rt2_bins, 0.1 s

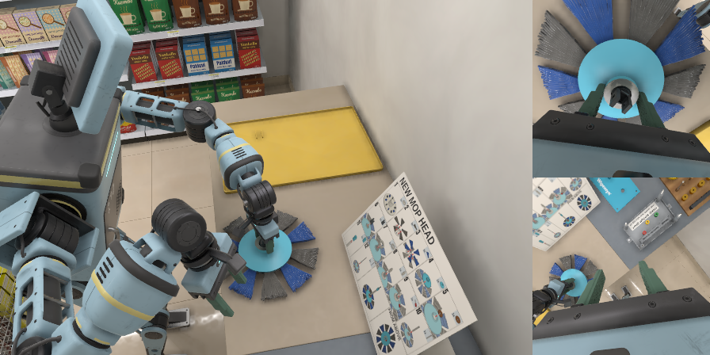R 437 -423 357, 32 -14 -94, -39 -92 0, 60. L 505 -106 59, 1 0 -100, -43 90 0, 56. Base. Camera 507 -802 1073, 2 69 -73, 100 -8 -5

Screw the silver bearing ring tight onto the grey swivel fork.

0 128 128 128 128 128 128 115 128 128 128 128 127 89 143 128 128 128
